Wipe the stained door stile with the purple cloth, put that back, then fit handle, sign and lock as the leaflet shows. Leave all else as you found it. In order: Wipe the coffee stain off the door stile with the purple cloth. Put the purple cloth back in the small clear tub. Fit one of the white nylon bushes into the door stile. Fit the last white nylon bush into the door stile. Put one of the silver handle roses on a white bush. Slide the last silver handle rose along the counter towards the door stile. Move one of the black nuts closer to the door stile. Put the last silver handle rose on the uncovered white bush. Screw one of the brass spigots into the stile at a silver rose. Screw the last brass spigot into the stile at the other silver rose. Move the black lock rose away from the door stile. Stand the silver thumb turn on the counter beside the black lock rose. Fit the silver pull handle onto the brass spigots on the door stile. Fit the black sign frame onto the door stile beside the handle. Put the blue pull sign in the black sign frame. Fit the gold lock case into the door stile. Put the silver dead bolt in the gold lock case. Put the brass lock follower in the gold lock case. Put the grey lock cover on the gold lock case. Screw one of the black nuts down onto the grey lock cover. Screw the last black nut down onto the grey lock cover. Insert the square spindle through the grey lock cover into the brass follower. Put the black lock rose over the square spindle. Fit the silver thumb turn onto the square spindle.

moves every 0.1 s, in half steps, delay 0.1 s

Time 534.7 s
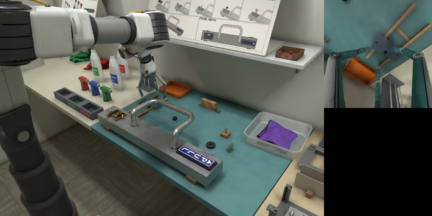C531 R481653537512598513417503556088t500450700i544526699m457525699e487547443

R481502483480500518500
R481502483482500517500
R484500488485500515500
R488500491
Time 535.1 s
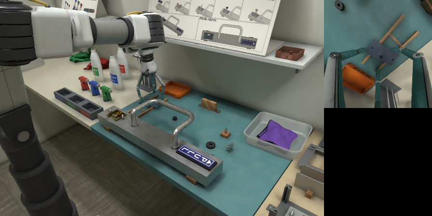C531 R478654534503600504417501556088t500450700i544526699m457525699e484548445

R493498495494500506500
hold
hold
hold
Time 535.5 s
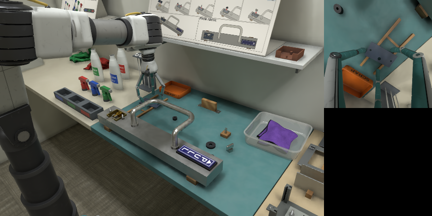C531 R477654533500600500417500556088t500450700i544526699m457525699e483549446

hold
R496514497e491504505
R495528496
R495538496
R496536497
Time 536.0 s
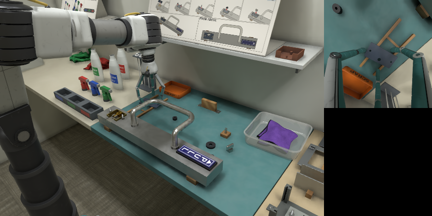C531 R477656532500600500417500556088t500450700i544526699m457525699e482549447

R497524499501502497500
hold
R497502499
R497498499500500500500
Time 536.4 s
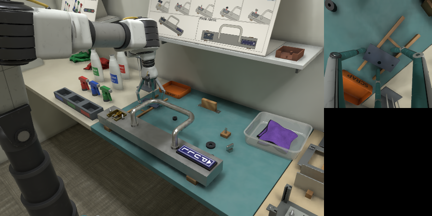C531 R477661532500600500417500556088t500450700i544526699m457525699e480552447

hold
hold
R497498499
Rt500506500i490494500m510494500
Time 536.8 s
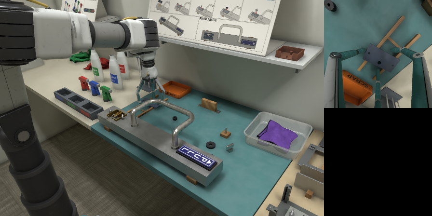C531 R477661532500600500417500556088t500450700i544526699m457525699e480552447

hold
Ri490494500m509495500
Ri491495500m508495500
Ri491495500m508495500
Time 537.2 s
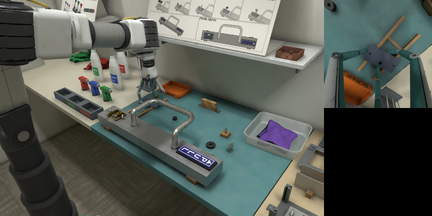C531 R477661532500600500417500556069t500455700i534519700m466519700e480552447

Ri491495500m509496500
Rt500502500i489495499m511496500
Rt500503499i486495497m513497498
Rt500504499i486497498m515497498
Rt500505499i485498498m515498498
Ri484499498m516499498
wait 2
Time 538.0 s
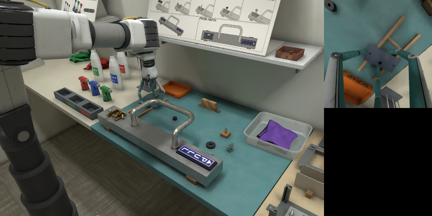C531 R477661532500600500417500556067t500456699i533519701m467519701e480552447

R497488499
R497476499
R497468499
R497466499
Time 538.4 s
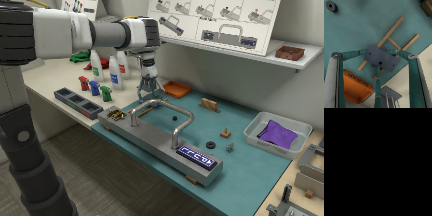C531 R477659532500600500417500556067t500457699i533520701m467520701e481552447

R497474499
hold
hold
hold
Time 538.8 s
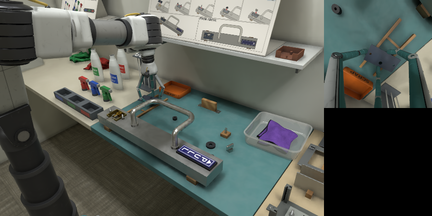C531 R477656532500600500417500556067t500457699i533520701m467520701e482549446

R497496499
hold
R491492491
R479486475500502500500
R459474450500506500500e545474466
R439462422500508500500e564460449
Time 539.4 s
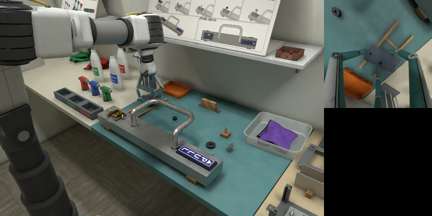C531 R476655530500600500418500557067t500457699i533520701m467520701e484549445

R424450402500510500500
R416446391500510500500
R412444389498512501500
R409446388498512501500e544468451
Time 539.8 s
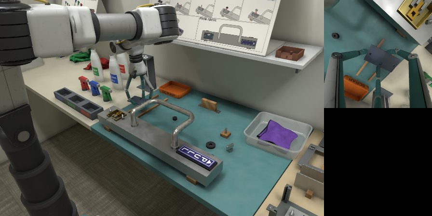C531 R462646513501600501421500562067t500457699i533520701m467520701e497541434

R409446388498512501500e539468454
R411446387498512501500e533470459
R418456395498512501500
R429476411498510501500
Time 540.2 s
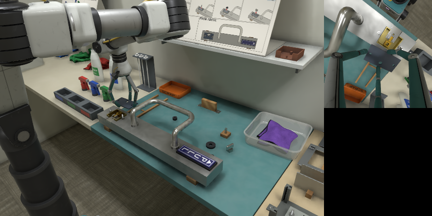C531 R450639497501600501425500567067t500457699i533520701m467520701e502537428

R447496436
R469510464
R485514485
hold
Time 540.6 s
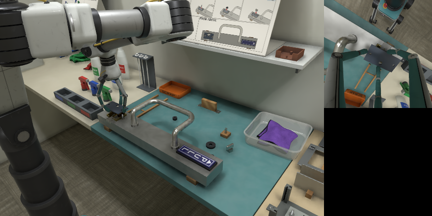C531 R442638486500600501428500569067t500457699i533520701m467520701e503537425

R496504497498500501500
R497500499
hold
hold
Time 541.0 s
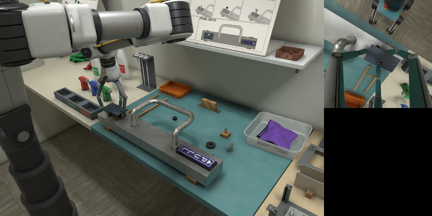C531 R441639486500600500428500569067t500457699i533520701m467520701e503538425

R499498498501502502500
R500498496
R503498494504502503500
R503500494504502503500
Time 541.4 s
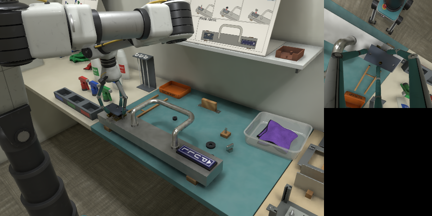C531 R442639486499600500428499570067t500457699i533520701m467520701e504538424

hold
R499502498
R497508499
R497514499
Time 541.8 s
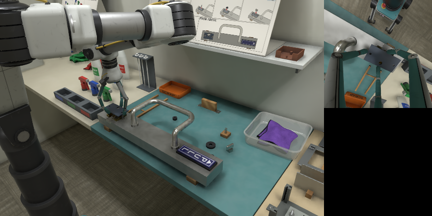C531 R442640485498600502429497570067t500457699i533520701m467520701e505539422

R497520499
R497522499
R497522499
R497520499
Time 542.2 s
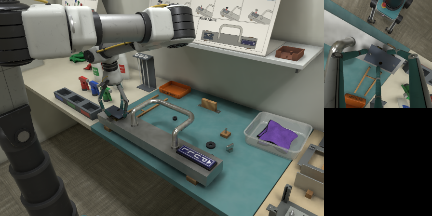C531 R442643485498600501429498570067t500457699i533520701m467520701e504540423

R497512499
R497506499
hold
hold
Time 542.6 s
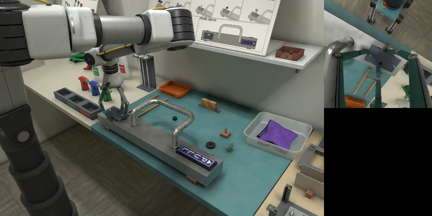C531 R442645485498600502429497570068t500456699i533520701m467520701e504542423

Rt500499500i492498499m508498499
R497498499t500499500i500500501m500500501
Ri501501500m499501500
Rt500499500i501501500m499501500
Rt500498500i502501499m499501499
Rt500497500i502501500m498501500
Rt500492500i509505499m491505499
hold
R498494501t500497501i506503499m494503499
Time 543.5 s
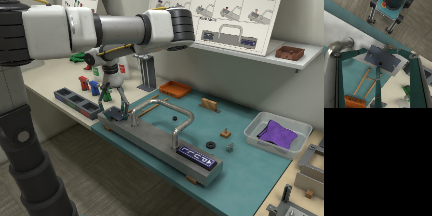C531 R442645485498600502429498570084t500450699i540524701m459524701e504542423

R498490501t500501500i502500499m499500499
R498472501t500502500
R497448499t500501500e506464499
R497412499
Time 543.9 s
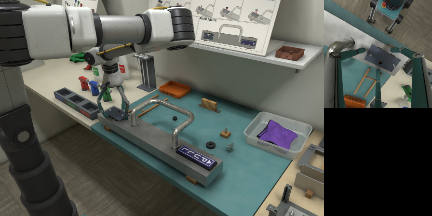C531 R442643485498600502429497570088t500450699i544525699m457526700e505540422

R502386499499496498500
R521384505499478498500
R543398508499458498500
R566432512499438498500
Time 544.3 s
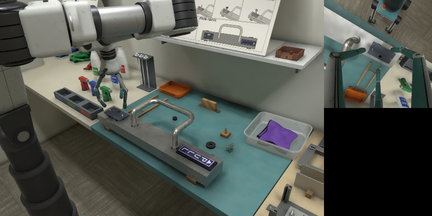C531 R444626485499600502425498566088t500450699i544525699m457526700e507528420

R580464513499426498500
R586486515499420498500e516476466
R588496516499416498500e517482464
R588498516501416497500e513486470
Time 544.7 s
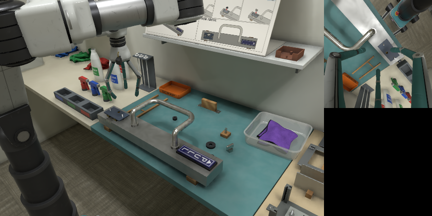C531 R457620488498600501405498531088t500450699i544525699m457526700e510523415

R591498516502416499500e513494470
R588498516502416499500e512494473
R590498515501416497500e508492477
R588498516501416497500
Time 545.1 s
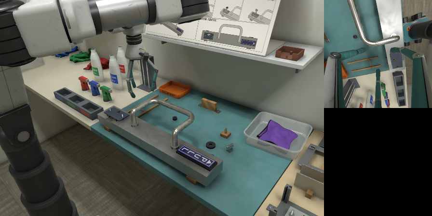C531 R472620490498600501401498483088t500450699i544525699m457526700e512522410

R588498516501416497500
R590498515501416497500
R590498515501414497500
R588504516501414497500
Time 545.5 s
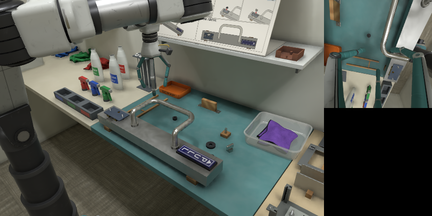C531 R488620493499600500420499440088t500450699i544525699m457526700e513522408

R584516516501418497500
R568554513499434498500e497526506
R548592508499454498500
R525624504499474498500
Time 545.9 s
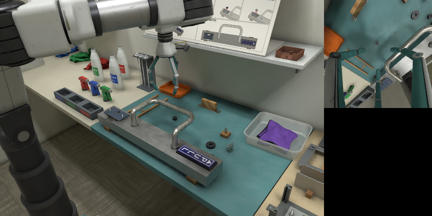C531 R501625495499600500453500412088t500450699i544525699m457526700e512526409

R508638502
R500628500
R497606499e487560514
R497574499e491540512
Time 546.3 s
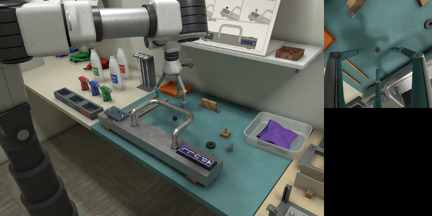C531 R504644496499600499460499408088t500450699i544525699m457526700e510535412

R496546500
R497522499502500499500
R497508499
hold
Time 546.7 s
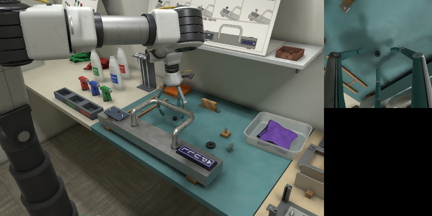C531 R504655496500600499460499408088t500450699i544525699m457526700e509541414

hold
hold
Rt500503500i498499500m502498500
Rt500508500i493496500m507496500
Rt500512500i490494500m510494500
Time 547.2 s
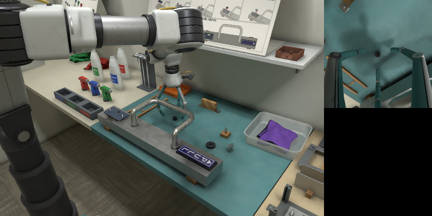C531 R504655496500600500460500408082t500453699i541524699m459524700e509541414

Rt500512500i490494500m510494500
Rt500512500i490494500m510494500
Rt500512500i490494500m511494500
Rt500511500i490494500m511494500
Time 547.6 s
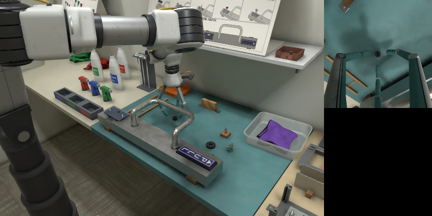C531 R504655496500600500460500408054t500468699i530517700m471517700e509541414

Rt500504499i494497499m506497499
Rt500516495i480488493m520488493
Rt500502500i497499500m502499500
Rt500507499i491495498m509495498
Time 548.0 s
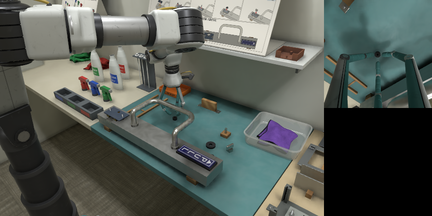C531 R504655496500600500460500408017t500483696i513507696m488507696e509541414

Rt500493503i508505504m491505504
Rm494503502
hold
hold
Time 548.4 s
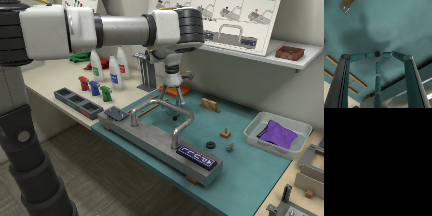C531 R504655496500600500460500408032t500477700i520512700m481511700e509541414

hold
R498512501
R498526501
R496536502
R497536499
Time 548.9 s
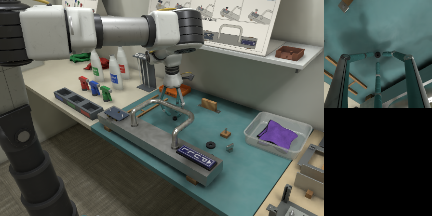C531 R504657496500600500460500408033t500477700i520512700m480511700e508543414

R497526499
hold
hold
hold
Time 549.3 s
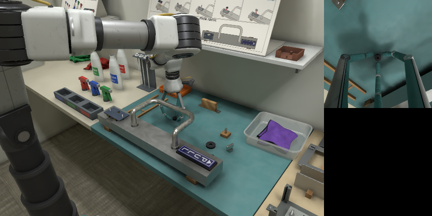C531 R504662496500600500460500408033t500477700i520512700m480511700e507545415

hold
Rt500503500i497498500m503499500
Rt500505500i495497500m504498500
Rt500505500m504497500
Rt500505500i495497500m504497500
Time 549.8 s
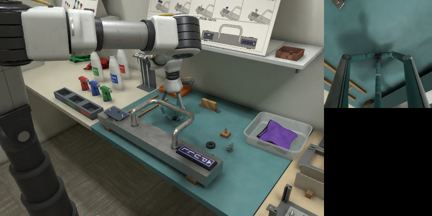C531 R504662496500600500460500408024t500482700i516509700m484509700e507545415

Rt500505500i495497500m504497500
Rt500505500i495497500m505498500
Rt500502499i497498499m503499499
Rt500507497i490494496m510495496
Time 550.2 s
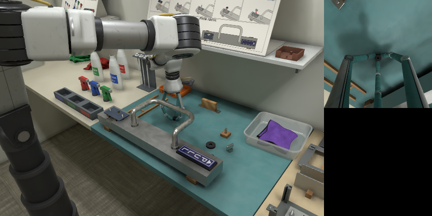C531 R504662496500600500460500408018t500485700i513508701m486508700e507545415

Rt500512495i483490492m516491493
Rt500514495i481489492m517490493
hold
Rt500512496m517491493
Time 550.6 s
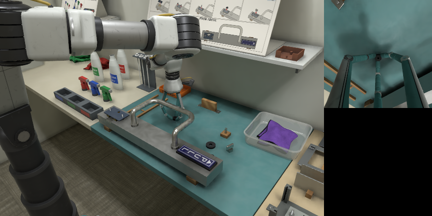C531 R504662496500600500460500408015t500486699i512508700m487507699e507545415

hold
hold
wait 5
Rm518492493
R496494500
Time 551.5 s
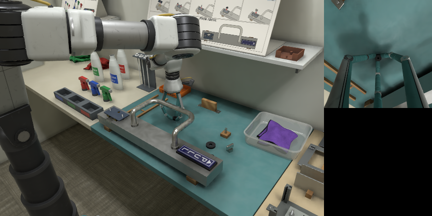C531 R504662496500600500460500408015t500486699i512508700m487507699e507545415

R493478499
R487456500
R470424500e513456491
R452398499e515442490
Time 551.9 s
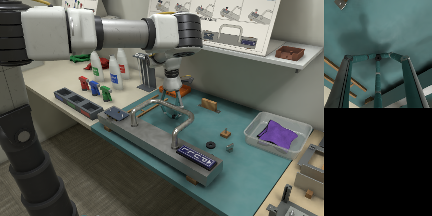C531 R502656496500600500460500408015t500486699i512508700m487507699e509542414

R438382499e515434485
R431376499e511434492
R428374501e507434496
R424376498e503434501
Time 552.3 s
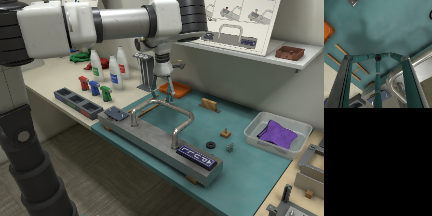C531 R493640496500600501460501408015t500486699i512507700m488507699e510534412

R413386499
R397406499
R379438500
R366466500
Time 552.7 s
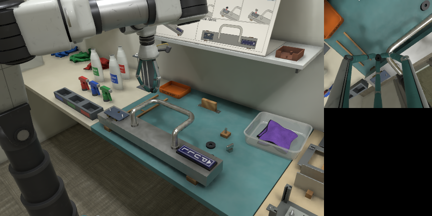C531 R479622496500600501460501409015t500486699i512507700m488507699e511524413

R357484501e473494556
R354494500i482488491m518493493e468498563
R354500500
R358512498
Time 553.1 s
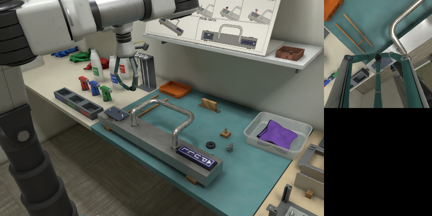C531 R456619496500600500460500408015t500486699i513507700m488508699e506522422

R369538498
R388566499i481490492m516491494
R418580499
R445580500
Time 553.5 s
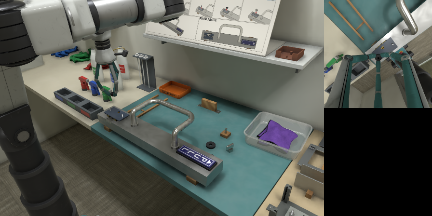C531 R434628496500600500460500408015t500486699i513507699m488508699e497528436

R470562500
R486540499
R495520498
R497508499
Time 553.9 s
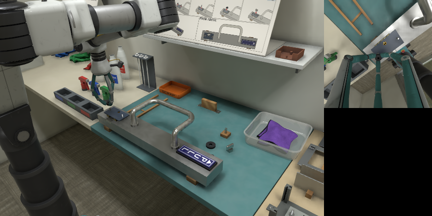C531 R431637496500600500460500408015t500486699i513507699m488507699e495534438

hold
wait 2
R499500503
R498500505t500511497i480490492
hold
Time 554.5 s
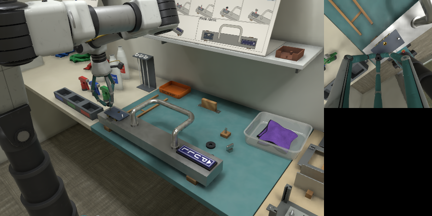C531 R431637496500600500460500408015t500486699i513507699m488507699e495535438

R497502504
R498506501
R497512499e500500500
R497516499
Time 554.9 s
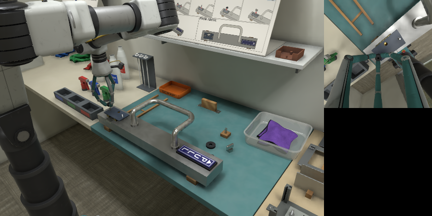C531 R431638497500600500460500408015t500486699i513508699m488507699e494535438

R497516499500498500500
R496510500500484500500
R496506500500470500500
R497502499502458499500
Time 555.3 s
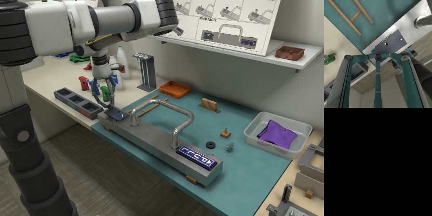C531 R431641497500600500464500407015t500486699i513508699m488507699e494536438

R497500499502454499500
R497498499500452500500
R497500499500454500500
R497502499500464500500
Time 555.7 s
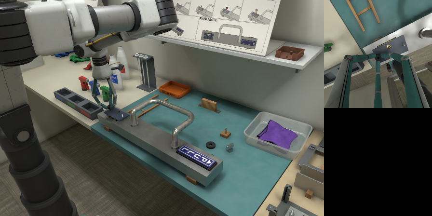C531 R431641497500600500485500401015t500487699i513508699m488507699e494535439

R497504499500478500500
R497504499500488500500
R498506501500492500500
hold
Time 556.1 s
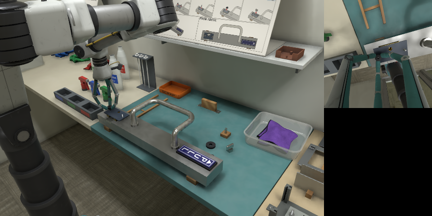C531 R431642497500600500502500400015t500486699i512508699m488507699e493534439

hold
hold
hold
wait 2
R498502501499524498500t501510497i482489492m516493494
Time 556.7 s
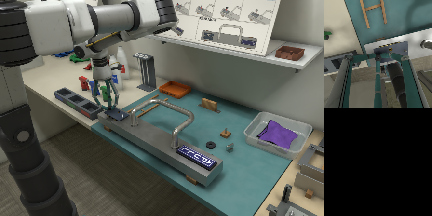C531 R431642497500600500504500400015t500487699i512508699m487507699e493534439

R498502501499568498500
R497502499500608500500
R497500499500632500500e507530487
R497500499500642500500
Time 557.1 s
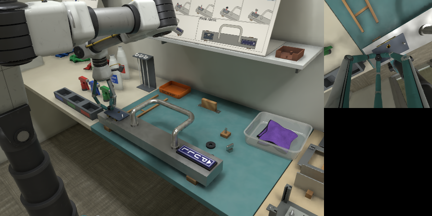C531 R431642497500600500467500406015t500487699i513507699m488508699e493537439

R497500499500644500500t501511496i480490492m516491494
R497500499500644500500
R497500499500644500500e502534487
R498500501500644500500t501513496i478490491m517491493
